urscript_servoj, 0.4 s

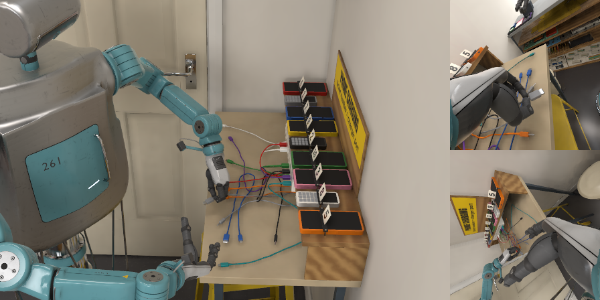R joints 55 7 -64 57 -60 63 -124, 433 125 201, -59 78 21, 35 48 -80, 96, tips 15 -12 123, 21 106 124, 4 106 125. L joints -49 41 26 124 63 -45 -19, 244 383 48, -2 -8 -100, -95 31 0, 0, tips 18 -37 106, 19 -52 108, 6 -44 63. Torso joints 416. Base. Camera 1093 -535 1072, -55 62 -56, 75 67 0
servoj([0.9539, 0.1298, -1.1179, 0.9904, -1.0394, 1.0926, -2.1648]) # right
rq_move(0) # right
set_thumb([0.015, -0.012, 0.123]) # right
set_index([0.021, 0.106, 0.124]) # right
set_middle([0.004, 0.106, 0.125]) # right
servoj([-0.8558, 0.7203, 0.4591, 2.1596, 1.0951, -0.7810, -0.3373]) # left
rq_move(255) # left
set_thumb([0.018, -0.037, 0.106]) # left
set_index([0.019, -0.052, 0.108]) # left
set_middle([0.006, -0.044, 0.063]) # left
set_torso([0.416])
set_base([0.000, 0.000, 0.0000])

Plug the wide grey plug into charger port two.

servoj([-0.8584, 0.7223, 0.4658, 2.1650, 1.0984, -0.7853, -0.3338]) # left
set_thumb([0.019, -0.041, 0.104]) # left
set_index([0.020, -0.049, 0.105]) # left
set_middle([0.006, -0.044, 0.064]) # left
